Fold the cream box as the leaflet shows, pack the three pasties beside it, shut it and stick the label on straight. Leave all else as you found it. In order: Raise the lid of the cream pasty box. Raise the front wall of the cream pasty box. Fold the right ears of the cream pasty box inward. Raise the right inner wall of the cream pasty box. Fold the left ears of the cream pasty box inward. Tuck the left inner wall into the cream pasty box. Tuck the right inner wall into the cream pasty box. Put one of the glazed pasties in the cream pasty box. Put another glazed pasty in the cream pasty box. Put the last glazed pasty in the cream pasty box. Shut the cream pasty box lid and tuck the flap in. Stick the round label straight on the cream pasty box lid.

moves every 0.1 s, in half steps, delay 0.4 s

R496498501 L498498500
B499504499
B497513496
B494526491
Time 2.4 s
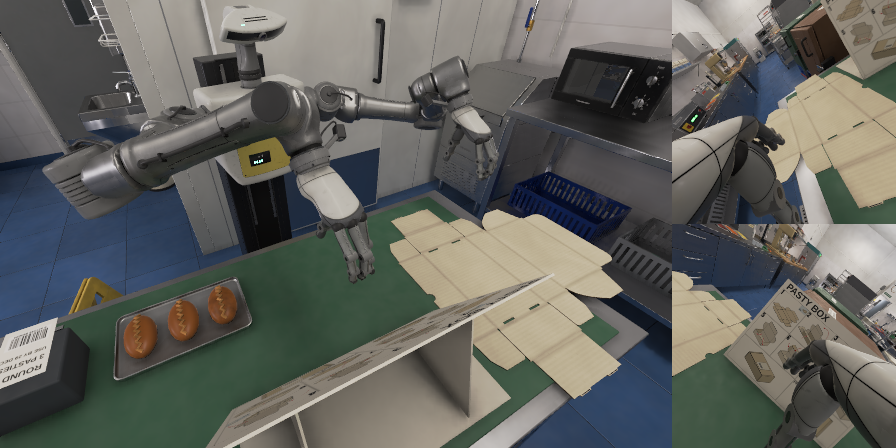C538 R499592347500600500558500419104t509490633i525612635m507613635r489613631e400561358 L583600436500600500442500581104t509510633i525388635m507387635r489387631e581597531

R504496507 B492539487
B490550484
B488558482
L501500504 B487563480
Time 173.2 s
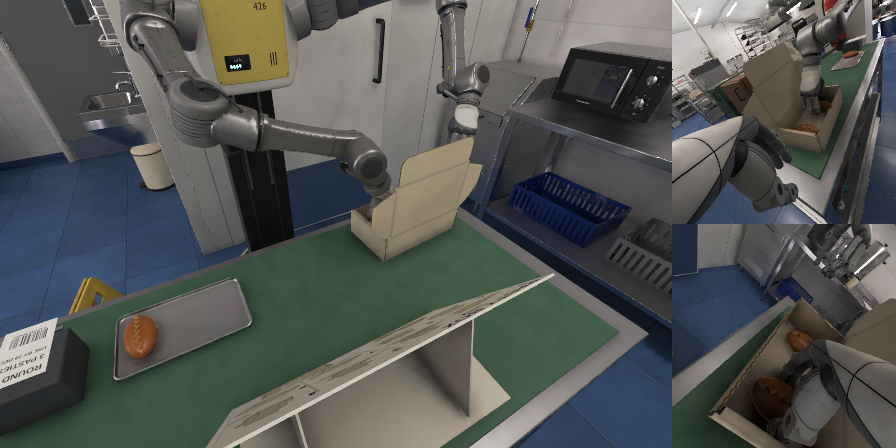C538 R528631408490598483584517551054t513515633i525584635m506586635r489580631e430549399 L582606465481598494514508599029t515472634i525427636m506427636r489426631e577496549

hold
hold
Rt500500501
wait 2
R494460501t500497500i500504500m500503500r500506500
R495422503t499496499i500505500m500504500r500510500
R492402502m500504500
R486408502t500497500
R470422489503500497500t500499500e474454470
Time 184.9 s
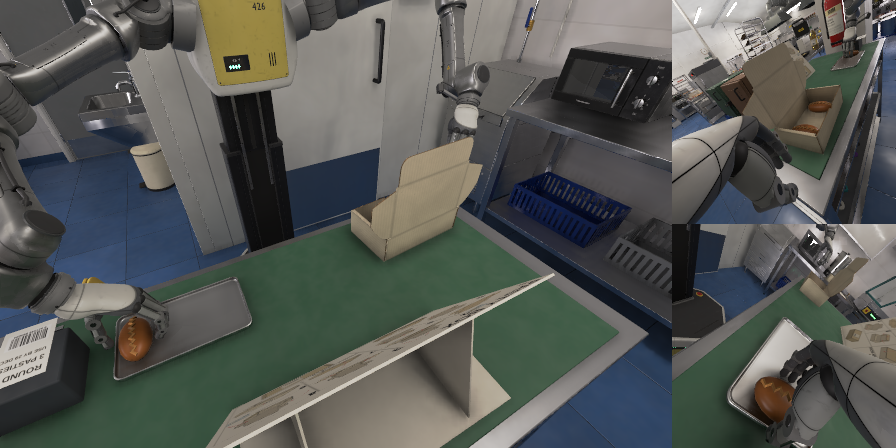C538 R397631332498599489589507544069t512509634i525593635m506593635r489594631e340540391 L582606465481598494514508599029t515472634i525427636m506427636r489426631e577497549

Ri500495500m500495500r500495500
Rt501504500i500495500m500495500r500495500
Ri500495500m500495500r500495500
Rt501504500i500495500m500495500r500495500
Rt501504500i500495500m500495500r500495500
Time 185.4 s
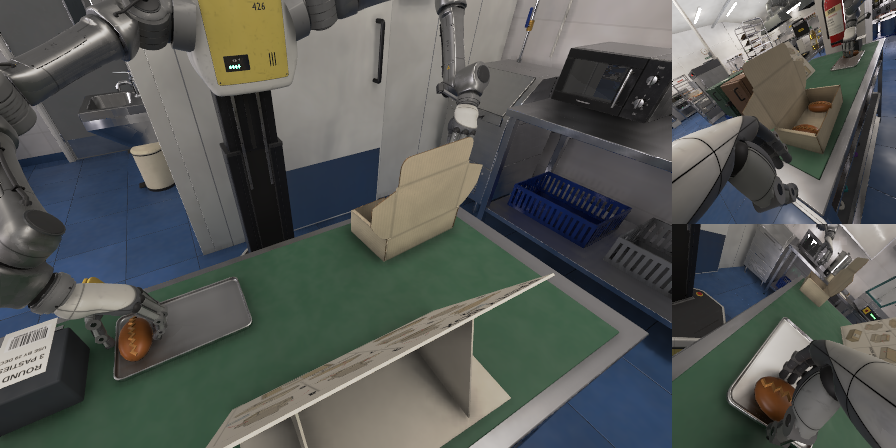C538 R397631332498599489589507544062t512511634i525589635m506589635r489590631e340540391 L582606465481598494514508599029t515472634i525427636m506427636r489426631e577497549

Rt501504500i500495500m500495500r500495500
Rt500499500i500495500m500501500r500495500
Rt500504500i500499500m500499500r500495500
Rt501510499i500498499m500498499
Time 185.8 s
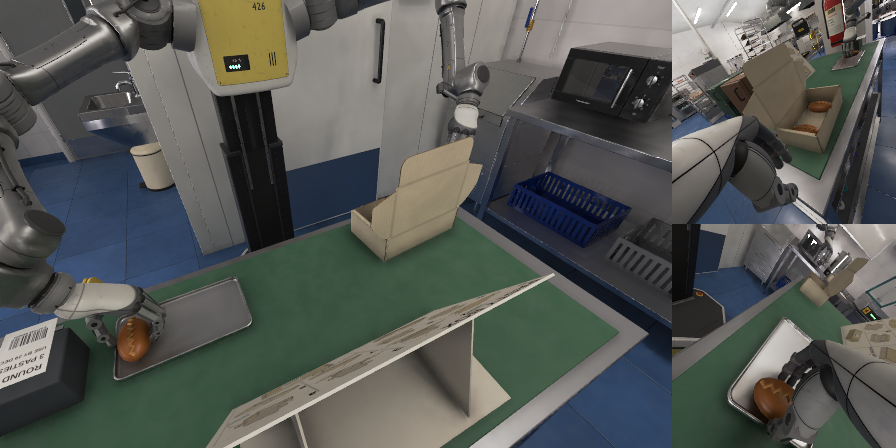C538 R397631332498599489589507544052t513515634i525583635m506584635r489584631e340540391 L582606465481598494514508599029t515472634i525427636m506427636r489426631e577497549

Rt501515498i499495499m500496499
Rt501514498i499494499r500498499
Rt501514498i499492499m500494499r500497499
Rt501513498
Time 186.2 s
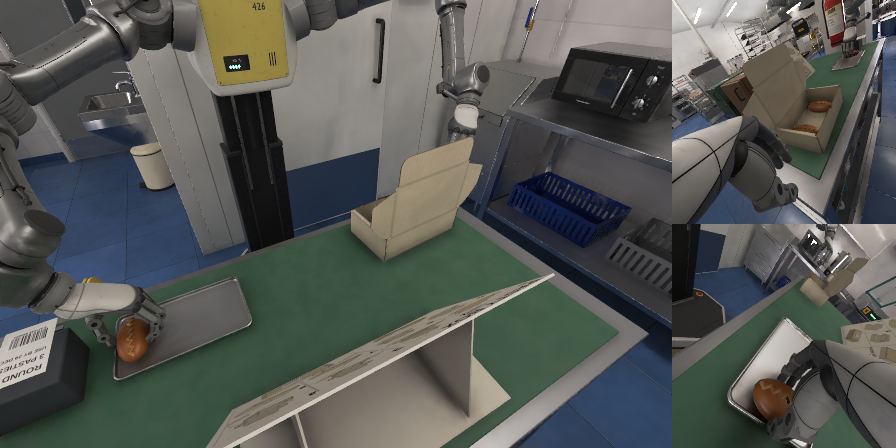C538 R397631332498599489589507544050t513515634i525580636m506583636r489578631e340540391 L582606465481598494514508599029t515472634i525427636m506427636r489426631e577497549

Rt501513498i500492499r500498500
Rt501513498
R498494500t500513498
R499486502t500513498
R499474502t500513498r500498500
R499464502t500513498
R499454502t500513498
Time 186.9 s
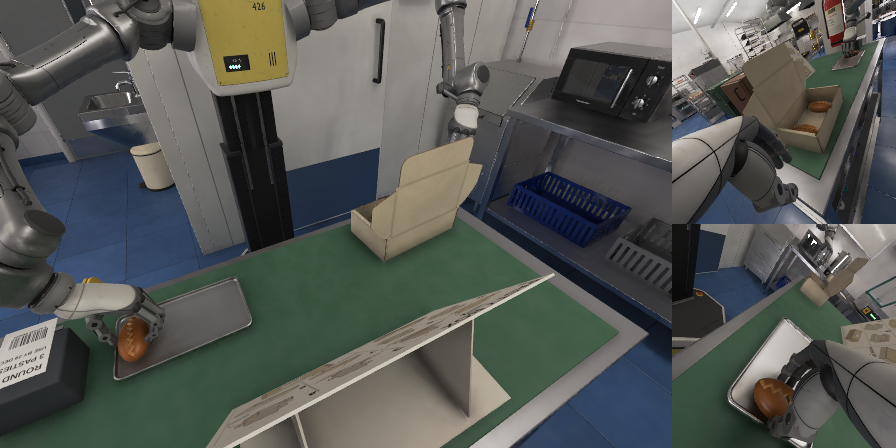C538 R397631332498599489589507544046t513518634i525579635m506581635r489576631e340540391 L582606465481598494514508599029t515472634i525427636m506427636r489426631e577497549

R499450502t500513498r500498500
R499462502t500513498
Rt500513498
Rt500513498
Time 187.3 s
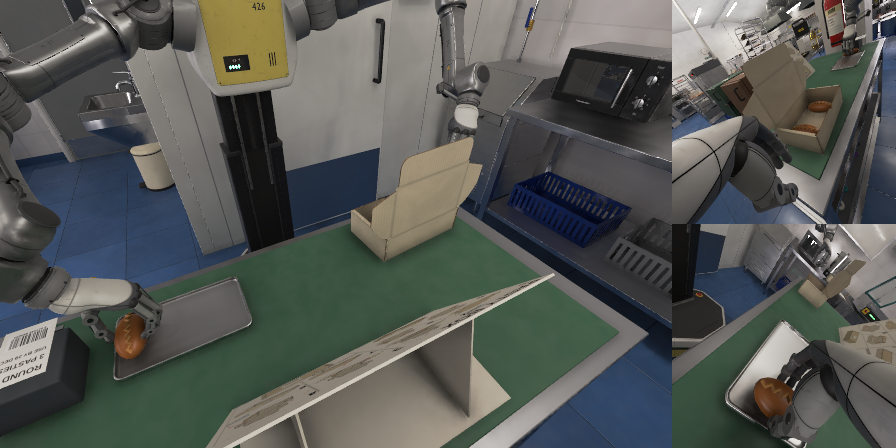C538 R397627332498599489589507544046t513518634i525579635m506581635r489575631e338537392 L582606465481598494514508599029t515472634i525427636m506427636r489426631e577496549

R498498500t500513498
R500496502t500513498
R527494518t500513498
R564494541500498500500t500509499i499494500m500495500r500498499e513496493
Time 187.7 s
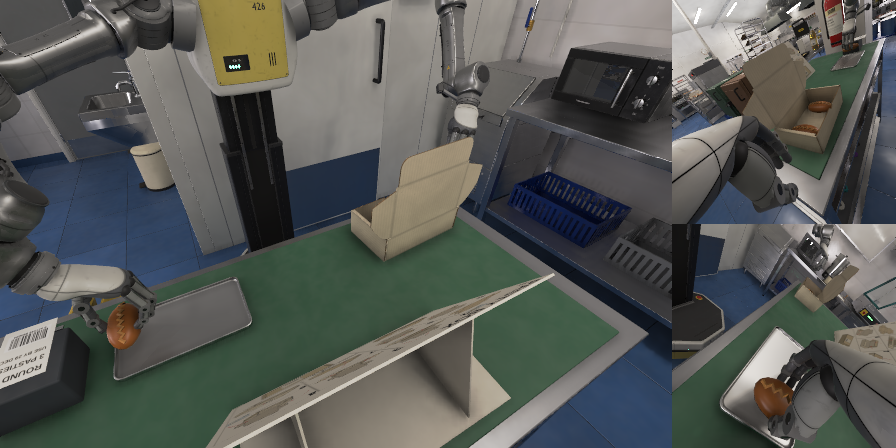C538 R397620333498599489589507544046t513518634i525579635m506581635r489575632e336534392 L582606465481598494514508599029t515472634i525427636m506427636r489426631e577497549

R592494559t499494502i500503501m500501501r500499500e518494489
R592494559500496498500t499496502i500501501m500499501r500496500e522498488
R555496538t500499502i501498501m500496501r500496500
Rt501504500m500495500r500495500
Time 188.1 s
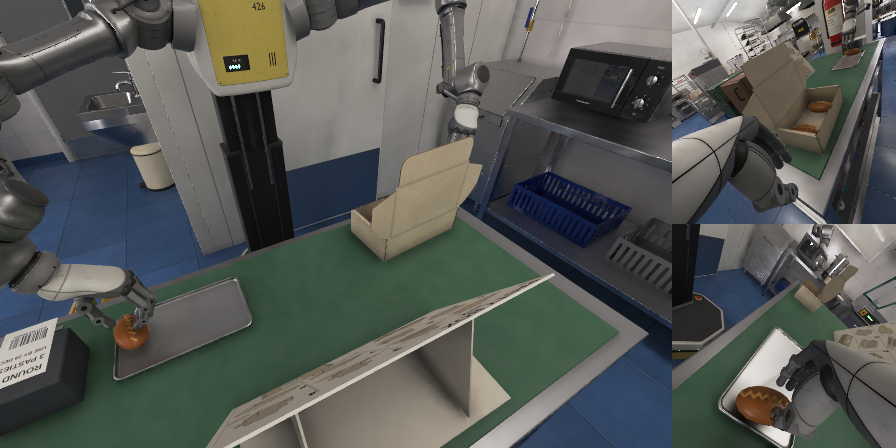C538 R399620333498599489589507544029t515530632i525573634m506577634r489574631e336534392 L582606465481598494514508599029t515472634i525427636m506427636r489426631e577496549

R497500503t501506500i500495500m500494500r500495500
Rt501506500i500493500m500494500r500496500
Rm500495500r500495500
Rt501504500i500494500m500494500r500495500
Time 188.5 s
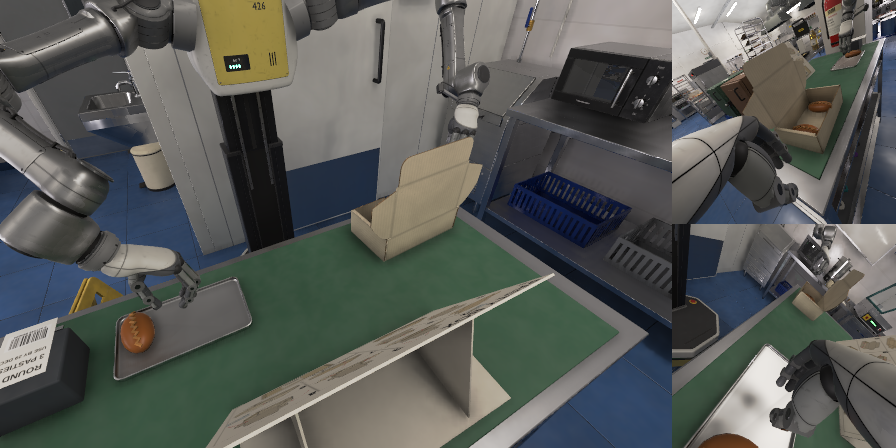C538 R416619343498599489588507546030t515527634i525573636m506575636r489570631e338532390 L582606465481598494514508599029t515472634i525427636m506427636r489426631e577496549

Rt501505500i500493500m500494500r500495500
Rt501505500i500493500m500494500r500495500
R499498502t501505500i500493499m500494499r500495500
Rt501505500m500494500r500496500
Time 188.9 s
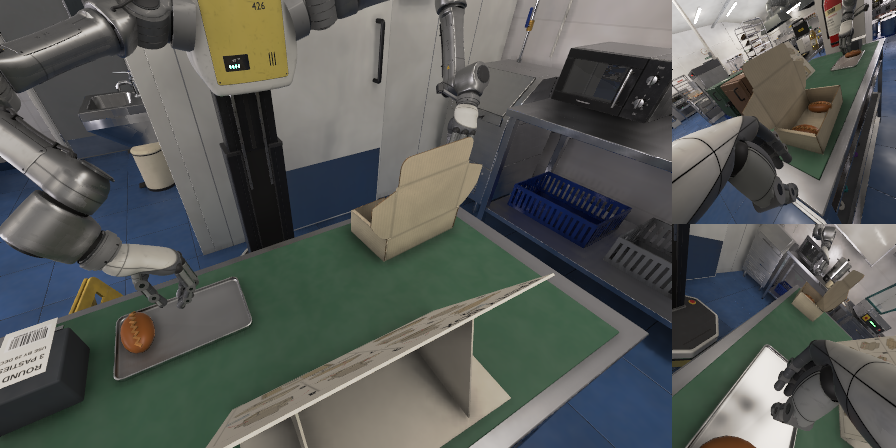C538 R415619343499599489589506546016t516534634i525565636m506567636r489564631e338532390 L582606465481598494514508599029t515472634i525427636m506427636r489426631e577496549

R494500500t500498500i500507500m500504500r500506500
R484502496t499493500i500512500m500509500r500509500
R478504493501498498500t498489500i500514500m500513500r500512500
R475504492t498488500i500512500m500512500r500510500
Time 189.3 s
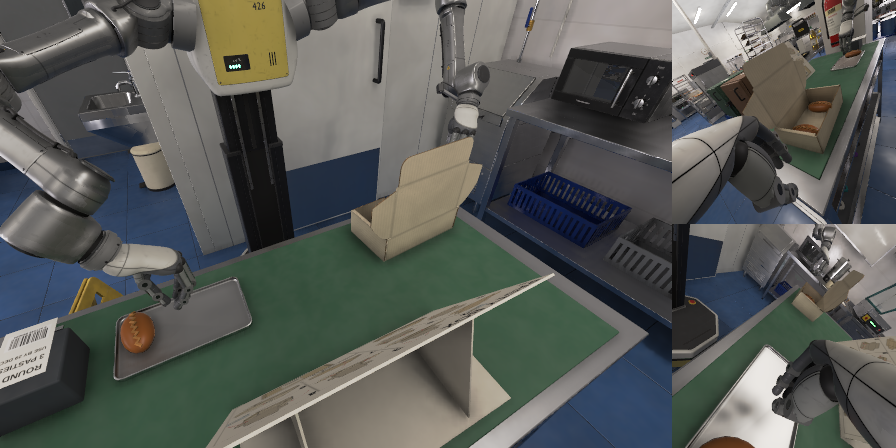C538 R416619344499599489588506546002t517540634i525557636m506560635r489558631e338532390 L582606465481598494514508599029t515472634i525427636m506427636r489426631e577496549

R475504492501498498500t498489500i500511500m500511500r500511500
R475502492501498498500t498489500i500511500m500511500r500512500
R473504492501498498500t498489500i500511500m500511500r500513500
R473504492t498489499i500511500m500511500r500512500
